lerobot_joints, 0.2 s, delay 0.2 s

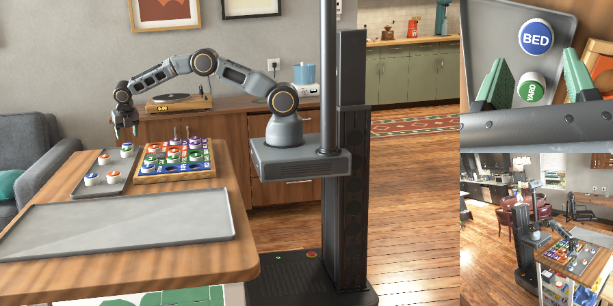R joints 11 55 58 -19 59 -114, 673 -170 882, 11 -30 -95, -93 -37 1, 58. Torso joints 440. Base. Camera 337 1562 1291, -4 -96 -29, -100 6 -7
{"j1.pos": 10.8, "j2.pos": 54.9, "j3.pos": 57.5, "j4.pos": -18.8, "j5.pos": 58.8, "j6.pos": -114.1, "grip.pos": 61, "t1.pos": 439.9, "forward.pos": 0.0, "left.pos": 0.0, "turn_left.pos": 0.0}

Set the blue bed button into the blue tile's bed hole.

{"j1.pos": 13.7, "j2.pos": 61.7, "j3.pos": 46.8, "j4.pos": -17.4, "j5.pos": 63.3, "j6.pos": -113.3, "grip.pos": 61, "t1.pos": 439.9, "forward.pos": 0.1, "left.pos": 0.0, "turn_left.pos": 0.0}
